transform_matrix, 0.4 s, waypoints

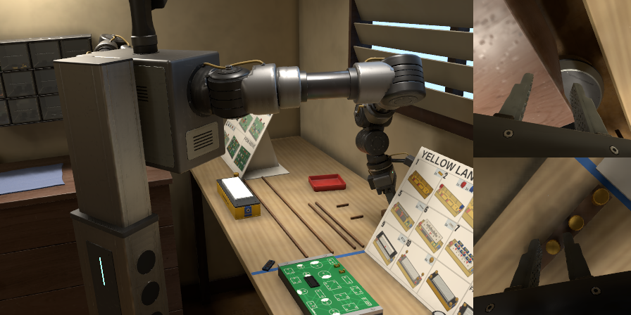R 454 -520 815, 11 -33 -94, -95 -31 0, 27. L 369 303 881, 0 0 -100, 21 -98 0, 47. Base. Camera -785 -954 1415, 74 60 -32, 61 -79 -6
right matrix: 0.293 -0.949 0.113 0.454 -0.889 -0.314 -0.333 -0.520 0.351 -0.003 -0.936 0.815; gripper: 0.027
left matrix: 0.978 0.207 0.000 0.369 0.207 -0.978 0.002 0.303 0.000 -0.002 -1.000 0.881; gripper: 0.047
base: 0.000 0.000 0.000

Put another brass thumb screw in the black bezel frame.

right matrix: 0.293 -0.949 0.116 0.454 -0.889 -0.315 -0.332 -0.519 0.351 -0.006 -0.936 0.813
base: 0.000 0.000 0.001
